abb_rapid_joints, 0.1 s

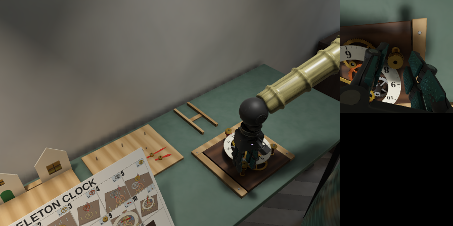R joints 97 53 53 127 -106 -63 95, 542 -216 86, 0 0 -100, 31 95 0, 38. Torso joints 827. Base. Camera 80 381 918, 65 -41 -64, -56 -83 -3
MoveAbsJ [97.3,52.7,53.3,126.6,-105.8,-62.9,94.5], vmax, fine, tool0;
g_MoveTo 38.4;
Set_torso [827.1];
Set_base [0.0,0.0,0.0];

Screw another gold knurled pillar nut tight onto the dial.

MoveAbsJ [99.4,51.8,50.7,126.8,-105.3,-61.4,69.5], vmax, fine, tool0;
